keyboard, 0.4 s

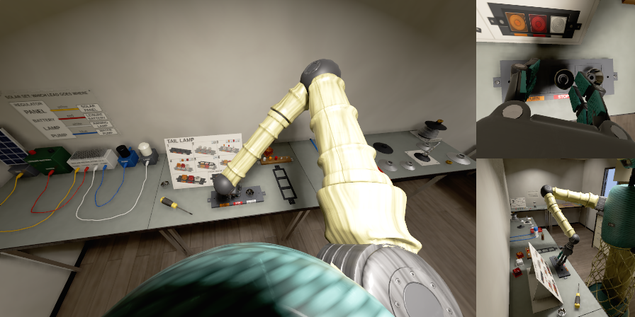R -36 723 464, 8 89 45, 99 0 -17, 66. Base. Head -22 46. Camera 806, 0 72 69, 100 0 0

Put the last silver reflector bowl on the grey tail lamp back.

> a88 r10 w3 e10
